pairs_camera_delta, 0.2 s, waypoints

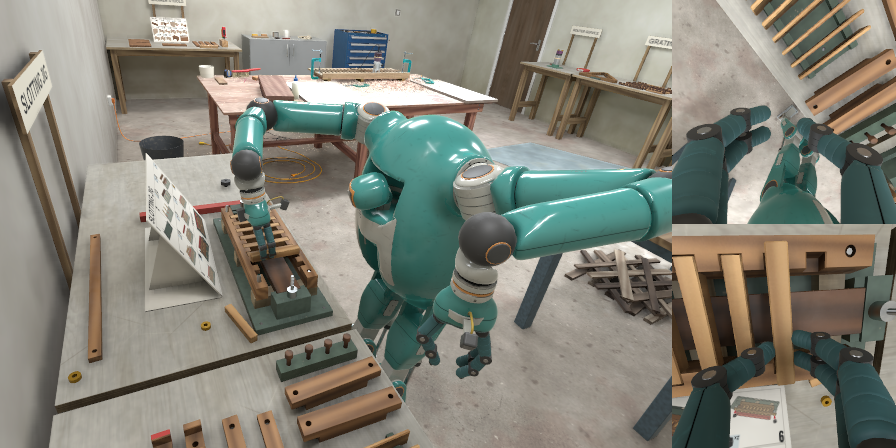R -183 71 1047, 10 89 45, 41 37 -83, 13, tips 0 -16 145, 12 15 146, -12 15 146. L 183 221 657, -7 86 51, -96 -20 19, 25, tips 0 22 146, 12 -21 147, -12 -21 146. Base. Camera 721, 8 -86 -51

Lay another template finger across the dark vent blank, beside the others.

R: position x=+0 y=+3 z=+2 rotation rx=+0.2 ry=+0.6 rz=+0.1 grip=-13 thumb thumb_x=+0 thumb_y=+15 thumb_z=-7 index index_x=+0 index_y=-12 index_z=-5 middle middle_x=+0 middle_y=-11 middle_z=-4 | L: position x=+0 y=+0 z=+0 grip=-1 thumb thumb_x=+0 thumb_y=+0 thumb_z=+0 index index_x=+0 index_y=+0 index_z=+0 middle middle_x=+0 middle_y=+0 middle_z=+0 | base forward=+0 left=+0 turn_left=+0.0
